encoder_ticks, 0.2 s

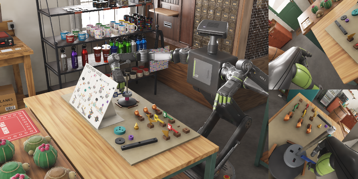R joints 76 55 -64 71 113 -82 -64, 533 -306 115, 3 4 -100, 21 98 5, 8, tips 15 31 124, 16 63 125, 6 44 75, -10 40 66, -21 39 59. L joints 16 87 24 117 89 -94 25, 372 414 273, 0 0 -100, -100 0 0, 72, tips 15 12 123, 15 -106 124, 6 -43 74, -10 -40 66, -22 -39 60. Torso joints 355. Base. Camera 1507 1309 1008, -50 -75 -42, -83 56 0
2916,2672,1315,2860,3333,1118,1319,8,15,31,124,16,63,125,6,44,75,-10,40,66,-21,39,59,2232,3038,2317,3374,3059,981,2337,72,15,12,123,15,-106,124,6,-43,74,-10,-40,66,-22,-39,60,355,0,0,2048

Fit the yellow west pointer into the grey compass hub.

2962,2664,1320,2854,3336,1085,1361,9,15,30,124,15,64,125,6,43,74,-10,40,66,-21,39,59,2232,3037,2317,3374,3058,981,2337,72,15,12,123,15,-106,124,6,-43,75,-10,-40,66,-21,-39,60,355,0,0,2048
